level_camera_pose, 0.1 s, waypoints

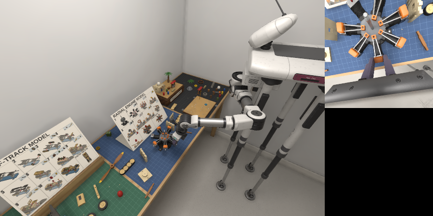R 58 857 669, -22 96 16, 58 -1 81, 26. Base. Camera 965, -2 65 76, 100 3 0
R514714417478596516558499581026 B500500500

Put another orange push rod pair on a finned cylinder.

R514715417478596516558499581020
